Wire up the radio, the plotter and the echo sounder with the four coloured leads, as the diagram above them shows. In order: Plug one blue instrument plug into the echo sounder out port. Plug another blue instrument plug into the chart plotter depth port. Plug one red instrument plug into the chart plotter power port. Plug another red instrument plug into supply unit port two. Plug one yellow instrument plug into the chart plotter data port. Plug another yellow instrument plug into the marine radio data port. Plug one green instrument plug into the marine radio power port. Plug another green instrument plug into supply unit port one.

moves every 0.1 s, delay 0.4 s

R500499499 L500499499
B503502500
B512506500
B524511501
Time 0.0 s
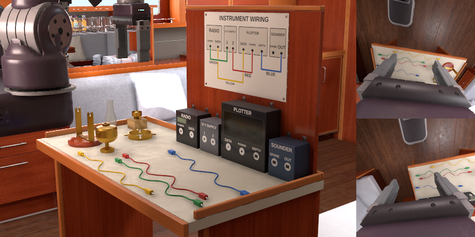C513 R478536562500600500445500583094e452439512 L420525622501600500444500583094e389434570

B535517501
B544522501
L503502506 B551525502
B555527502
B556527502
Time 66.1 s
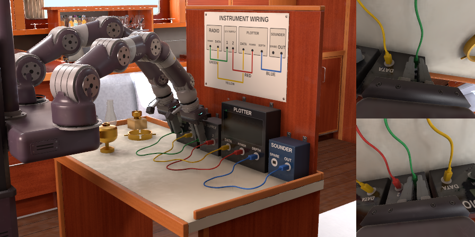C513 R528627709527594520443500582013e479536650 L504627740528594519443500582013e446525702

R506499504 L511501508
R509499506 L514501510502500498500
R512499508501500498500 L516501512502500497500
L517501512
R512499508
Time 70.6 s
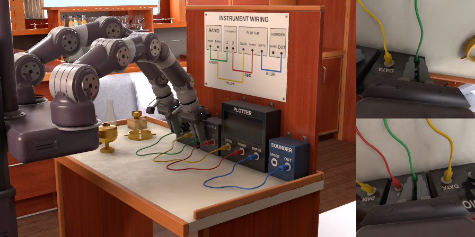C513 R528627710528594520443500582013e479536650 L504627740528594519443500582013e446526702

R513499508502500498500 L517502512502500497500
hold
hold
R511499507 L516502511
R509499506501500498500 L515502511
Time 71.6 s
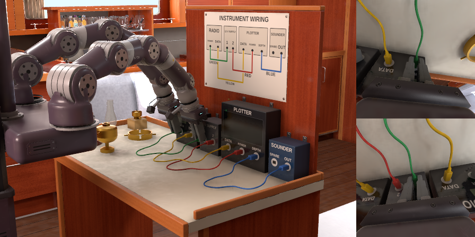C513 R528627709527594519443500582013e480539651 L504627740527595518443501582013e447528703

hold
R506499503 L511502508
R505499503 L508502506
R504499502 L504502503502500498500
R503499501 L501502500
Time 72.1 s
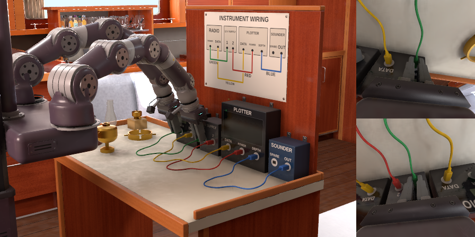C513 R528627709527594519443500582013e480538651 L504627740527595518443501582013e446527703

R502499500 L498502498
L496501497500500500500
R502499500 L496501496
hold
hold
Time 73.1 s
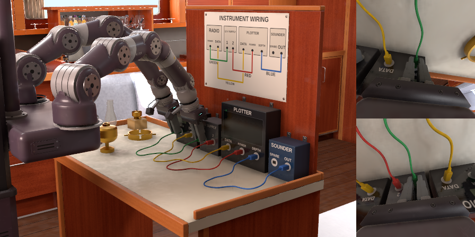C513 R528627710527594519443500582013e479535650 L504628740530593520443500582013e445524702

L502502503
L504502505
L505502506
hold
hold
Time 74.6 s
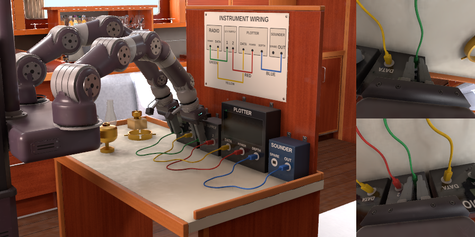C513 R528627710528594519443500582013e479535650 L504628740530593520443501582013e445524702

L498502497
L500502498
L502502499
L505502501
L506502502
L507502503
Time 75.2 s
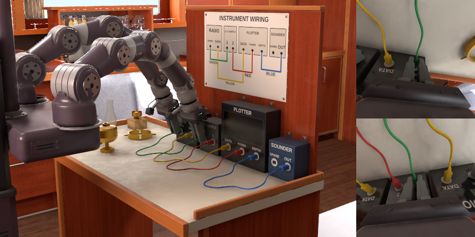C513 R528627710528594520443500582013e479535650 L504628740529593520443500582013e445524702

hold
hold
R504499502 L509502505
R507499504 L512502508501500498500
R510499507501500499500 L515502510502500497500
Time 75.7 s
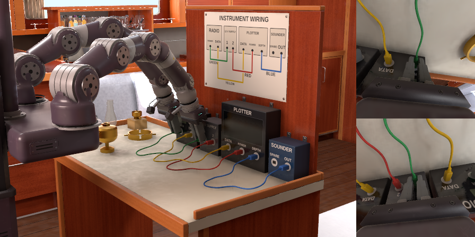C513 R528627710528594520443500582013e479536650 L504627740527594519443500582013e446526702

R513499508 L517502512
R513499509 L518501512
hold
hold
R512499507 L517501511
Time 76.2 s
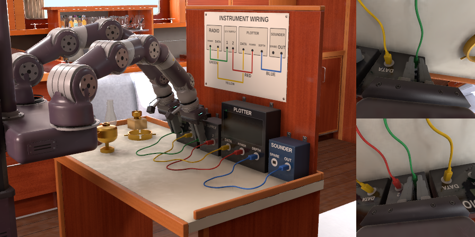C513 R528627709527594519443500583013e480538651 L504627740527595518443500582013e446528703

R510499506 L515501511
R508499505 L514501510
R507499504 L513501509503500496500
R507499504
R507499504
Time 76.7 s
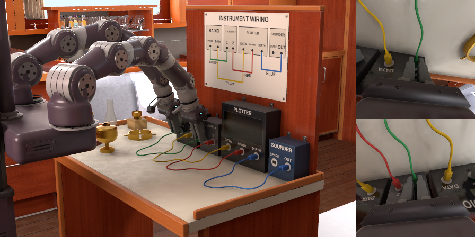C513 R528627709527594519443500582013e480540651 L504627740526595518443500582013e447529703

hold
hold
R505499502501500499500 L510501506
R503499501 L506501504502500497500
R501499499 L501500501
R499499498 L498500499
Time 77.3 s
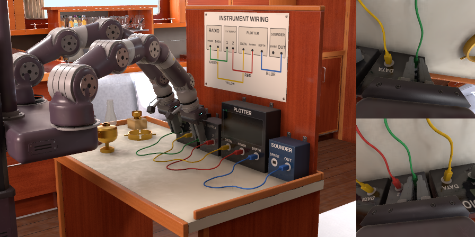C513 R528627709527594519443500582013e480538651 L504627740526595518443500582013e446527703

L498500498
L498500498500500500500
hold
hold
R499499498500500500512 L498500498500500501512
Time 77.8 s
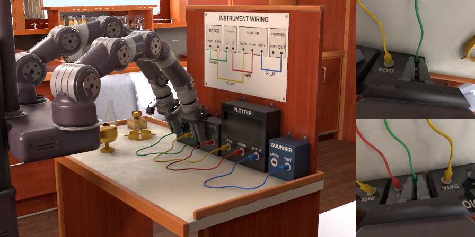C513 R528627709528594520443499582013e479535650 L504628740529594520443500582013e445525702

hold
hold
L499498499
R499496498 L499495499
R499491498 L499490499
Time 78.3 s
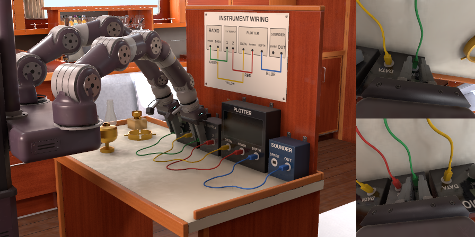C513 R528627709528594520443499582025e479534650 L504628740528594520443500582025e445524702

R497481496500500500504 L497480497500500499504
R494469491 L493469494
R491463480500500500520 L485463490500500500522
R491465465 L478465484
R491470453500500500526 L473470480500500500526
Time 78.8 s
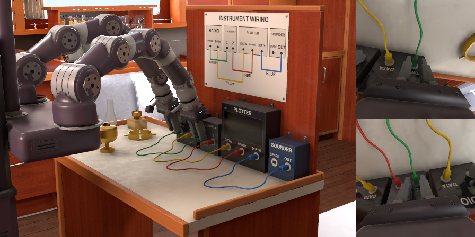C513 R528625709528594520443499582025e479533650 L503625740528594519443500582025e445523702

R492474447 L470475478
R492477444499501501518 L469477478500500501518
R492478443 L468478478
R492477443 L469477478
R492477443499500500500 L468477478
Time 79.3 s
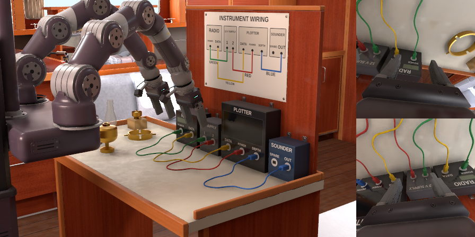C513 R523608693528594521443499582075e475512640 L493608733530593520443501582074e436506696

R492478443 L468478478
R492478445 L469478479
R493481453 L474481482
R495486465 L481487486
R498492479 L489493492
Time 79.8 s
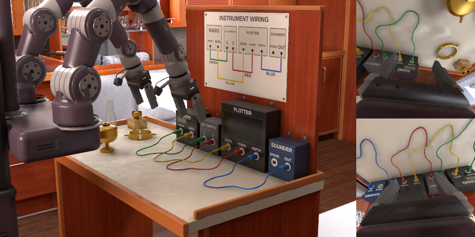C513 R518595663528594521443499582092e469492619 L476596722529593520443500582092e422490687

L495497497
R500499498
hold
hold
hold
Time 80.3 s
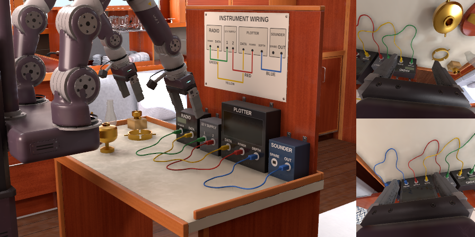C513 R515588644528594520443499582092e461483604 L465588714529594520443500582092e410483679

hold
R499499500
R499499500
hold
hold
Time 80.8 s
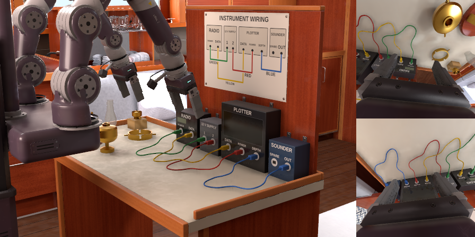C513 R515588644528594520443500582092e461483604 L465588715529594520443500582092e409482679

hold
hold
R499499499
hold
hold
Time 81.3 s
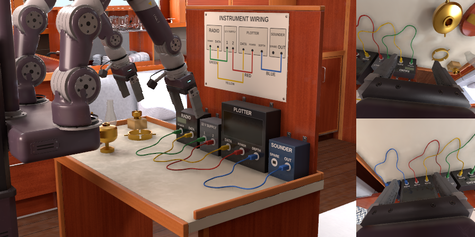C513 R515588644528594520443500582092e461483604 L465588715529594520443500582092e409482679

hold
hold
hold
hold
hold
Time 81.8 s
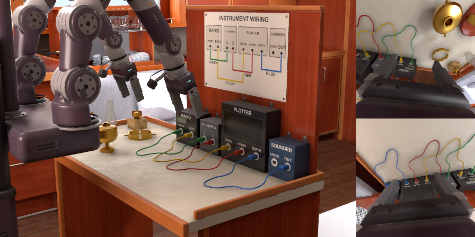C513 R515588644528594520443500582092e461483604 L465588715529594520443500582092e409482679

done
